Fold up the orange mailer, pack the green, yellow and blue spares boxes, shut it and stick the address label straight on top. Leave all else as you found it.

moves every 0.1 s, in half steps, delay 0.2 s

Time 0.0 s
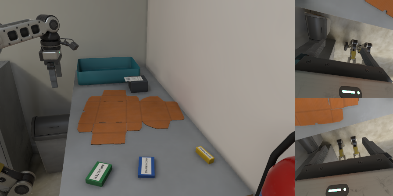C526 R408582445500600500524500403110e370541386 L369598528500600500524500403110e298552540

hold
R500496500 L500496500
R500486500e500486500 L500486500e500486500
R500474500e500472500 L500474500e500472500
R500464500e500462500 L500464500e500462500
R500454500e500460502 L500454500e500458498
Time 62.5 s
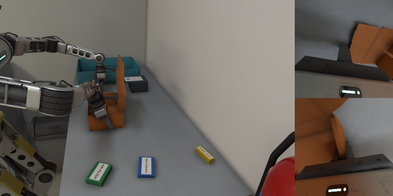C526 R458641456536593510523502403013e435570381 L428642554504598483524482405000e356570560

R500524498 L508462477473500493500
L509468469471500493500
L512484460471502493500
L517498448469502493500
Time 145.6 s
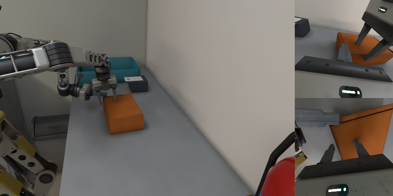C526 R450625485511599504594488531062e425549417 L446620502599514506506500400000e368575555

R500482500 L499496504
R505454497e498470491 L500470508502500511500
R526442476503500505500e510468474 L503456513514498510500
R547454450504500507490e520480451 L505462522526494512500
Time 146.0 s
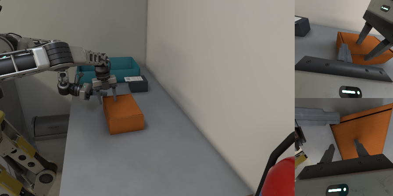C526 R451620485511599503594489531061e425546416 L446618503598517506506501400000e366573557

R565474435506500510500e524496442 L511478531532492514500
R570488430507498512469e525512440 L511490540532492514500
R569494428507498512500e521516445 L511498542534494514500
R568494430508500510478e515514454 L511504542534494514510
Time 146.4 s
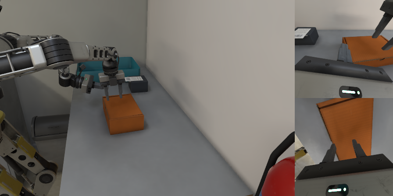C526 R463613472504600508595494531021e430544404 L448612509596524516510523403000e366566558

R560496440506500510500 L513506542532494512508
R547498452504500507500 L511508540532494512507
R525498473503500505500 L511506540534492514500
L511506542534492514509e507496498
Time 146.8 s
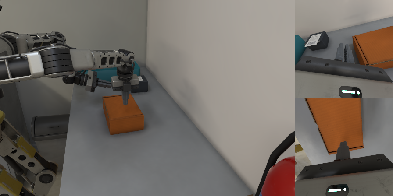C526 R476612459496599513595499531000e432548397 L450613518592528526510547413011e367563558

R500500500 L511506542532494514500e505500497
L511506542532494514506
L511506542532492512500
L511506542532492512504
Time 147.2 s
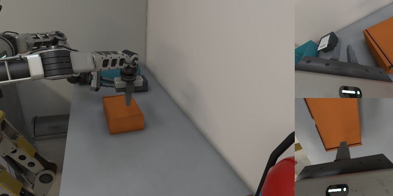C526 R477612457495599513595500531000e432549396 L453614528587530539508569428026e368562557

L511506542534494514500
L511506542534494514500
L509506539532494514500e508514494
L507508541532492514500e503520497
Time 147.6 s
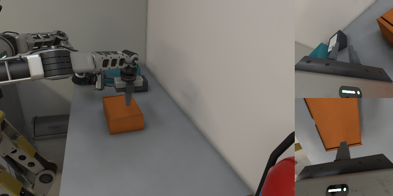C526 R477612457496599513595500531000e432548396 L455616537582527550504585448030e371561555

L504510542532492514500
L504510542532494512500
L504510542534494512500
L502510542534494514500e505518495
